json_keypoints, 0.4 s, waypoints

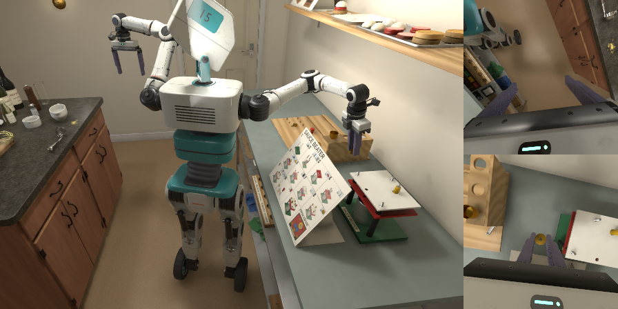R 38 -653 213, 8 -19 -98, -93 -38 -1, 28. L 329 502 384, 0 0 -100, 0 100 0, 128. Base. Camera -992 -357 835, 81 18 -56, 21 -98 -1
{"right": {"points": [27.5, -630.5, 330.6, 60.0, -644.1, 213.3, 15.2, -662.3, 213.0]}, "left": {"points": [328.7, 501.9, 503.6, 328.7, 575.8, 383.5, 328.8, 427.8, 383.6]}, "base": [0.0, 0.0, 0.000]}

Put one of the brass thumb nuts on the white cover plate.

{"right": {"points": [-63.7, -619.1, 334.6, -46.6, -640.2, 217.3, -65.7, -646.0, 217.3]}, "left": {"points": [328.8, 501.8, 503.5, 328.8, 575.8, 383.5, 328.8, 427.8, 383.5]}, "base": [0.0, 0.1, 0.000]}
